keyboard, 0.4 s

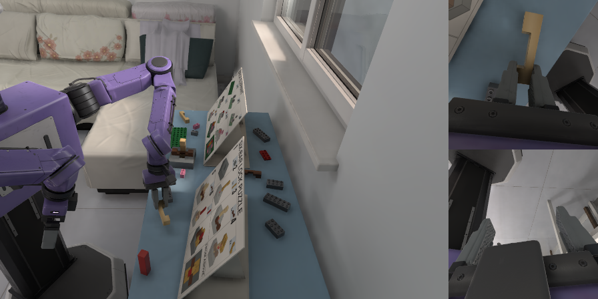R -403 668 512, -33 94 -11, 32 0 -95, 94. L -158 762 700, 3 98 -22, -92 -6 -40, 21. Base. Camera 822, 4 60 80, 100 -7 0

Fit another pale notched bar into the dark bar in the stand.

L> d7 r13 w27 i3 q16 j2 x20
